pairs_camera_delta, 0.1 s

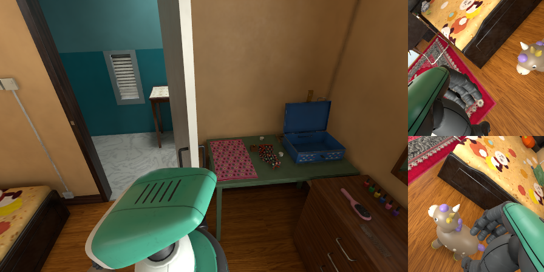R -429 571 912, 2 84 54, -100 6 -6, 34, tips 15 22 124, 21 72 125, 4 72 125, -12 72 122, -28 75 109. L -445 733 664, 3 83 55, 98 8 -17, 35, tips 14 -22 124, 21 -72 126, 4 -72 126, -13 -72 122, -28 -74 109. Base. Camera 1080, -3 -84 -54

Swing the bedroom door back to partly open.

R: position x=-1 y=+0 z=+1 rotation rx=-0.1 ry=+0.1 rz=-0.1 grip=+1 thumb thumb_x=+0 thumb_y=+0 thumb_z=+0 index index_x=+0 index_y=+0 index_z=+0 middle middle_x=+0 middle_y=+0 middle_z=+0 ring ring_x=+0 ring_y=+0 ring_z=+0 little little_x=+0 little_y=+0 little_z=+0 | L: position x=-1 y=+0 z=+1 rotation rx=-0.1 ry=+0.0 rz=-0.1 grip=-1 thumb thumb_x=+0 thumb_y=-1 thumb_z=+0 middle middle_x=+0 middle_y=+0 middle_z=+0 ring ring_x=+0 ring_y=-1 ring_z=+0 little little_x=+0 little_y=+0 little_z=+0 | base forward=-2 left=-1 turn_left=-0.6
